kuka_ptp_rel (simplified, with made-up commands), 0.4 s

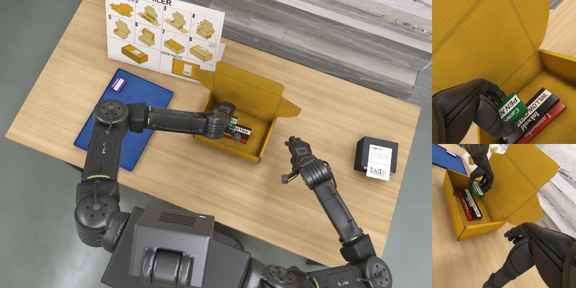R joints 33 55 -50 117 45 -58 22, 480 -184 938, 0 0 -100, 86 51 0, 81, tips 13 -11 103, 18 89 104, 3 90 106, -11 90 103, -23 85 87. L joints 65 29 -92 98 29 -69 81, 538 59 900, -1 0 -100, -100 3 1, 40, tips 12 -11 104, 18 -65 106, 3 -63 105, -10 -63 102, -24 -61 92. Torso joints 808. Base. Camera 95 -60 2165, 26 9 -96, 37 -93 1

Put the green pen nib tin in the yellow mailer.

R: PTP_REL {A1 -0.07, A2 0.06, A3 0.01, A4 -0.08, A5 0.05, A6 0.17, A7 -0.08}
L: PTP_REL {A1 -2.57, A2 -2.13, A3 -2.00, A4 -5.11, A5 -2.98, A6 3.80, A7 1.75}
L: GRIP(25.3)
